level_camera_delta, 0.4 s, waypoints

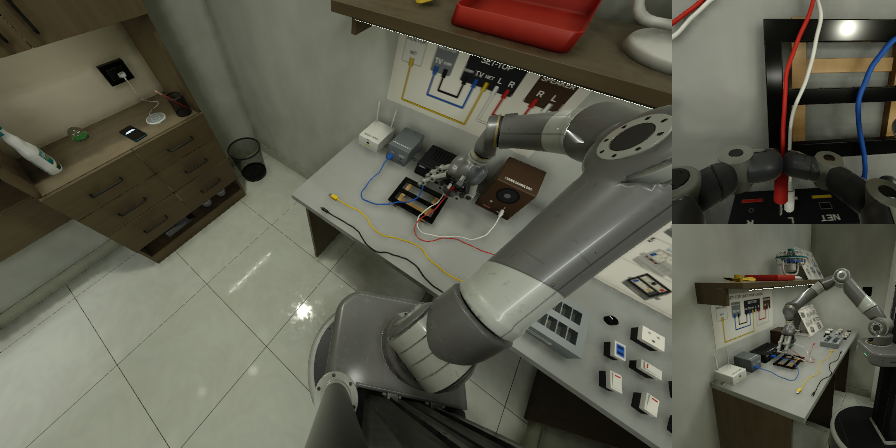R 423 670 537, -9 100 3, -75 -9 66, 0, tips 0 -13 158, 30 101 174, 0 8 160, -30 101 174. Base. Camera 741, 0 86 51, 100 0 0

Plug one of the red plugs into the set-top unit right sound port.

R541533494501497504500t500502499i500500500m500495497r500500500 B500500500
